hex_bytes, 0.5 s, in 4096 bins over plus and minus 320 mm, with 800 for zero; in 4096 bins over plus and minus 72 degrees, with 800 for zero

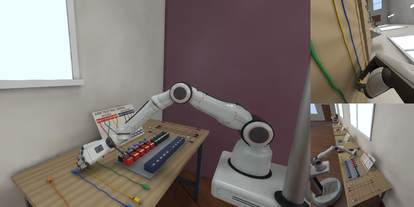R -399 516 752, -65 70 29, -49 -11 -86, 0, tips 17 50 176, 23 80 178, 9 62 96, -14 57 85, -30 57 77. Base. Camera 533, 0 19 98, 100 -2 0

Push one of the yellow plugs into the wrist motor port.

72B82072D800800800FFF8028138008057F77F98018097E07FF80F7E87FB8087ED800800800
